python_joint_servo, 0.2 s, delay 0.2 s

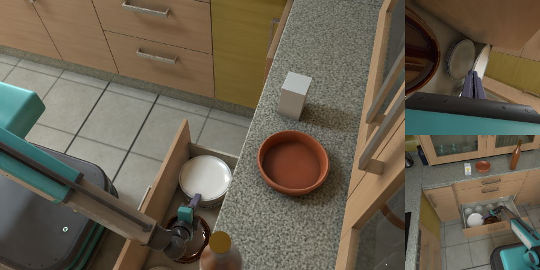R joints 0 53 245 63 -76 -40, 640 228 144, -7 87 -50, -13 48 87, 2. Torso joints 376. Camera 925 -249 1457, -24 48 -84, 93 36 -6
arm.servo_j([0.007, 0.921, 0.245, 1.098, -1.332, -0.700])
arm.gripper.move(0.002)
torso.move(0.376)

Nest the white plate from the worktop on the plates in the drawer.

arm.servo_j([-0.004, 0.872, 0.279, 1.111, -1.328, -0.753])
arm.gripper.move(0.000)
